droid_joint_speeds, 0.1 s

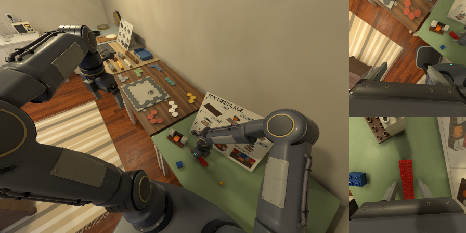R joints -20 64 14 100 -52 39 15, 399 38 13, 0 0 -100, 86 -51 0, 54. L joints 25 -10 -1 91 -18 90 -28, 285 439 401, 0 0 -100, 0 -100 0, 110. Torso joints 553. Base. Camera 43 34 763, 59 27 -76, 42 -91 0

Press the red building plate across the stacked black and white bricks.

[0.00, 0.00, 0.00, 0.00, 0.00, 0.00, 0.00, 0.87, 0.00, 0.00, 0.00, 0.00, 0.00, 0.00, 0.00, 0.00, 0.000, 0.000, 0.000, 0.00]
